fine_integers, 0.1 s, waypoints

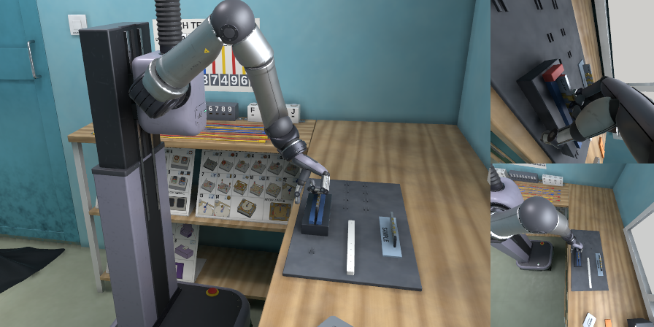R 460 -154 45, 2 -42 -91, 100 4 1, 20, tips 19 -1 105, 16 27 71, 5 37 62, -8 34 55. Base. Camera 565 -1156 537, -25 90 -37, 97 26 -3
45986,-15389,4466,19425,20101,-4213,2028,1850,-91,10472,1624,2703,7143,541,3692,6197,-838,3397,5518,0,0,0

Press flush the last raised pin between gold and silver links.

45821,-14504,4800,19456,20227,-4325,2120,1861,-61,10499,1623,2942,7465,540,3693,6207,-837,3403,5522,57,-12,3
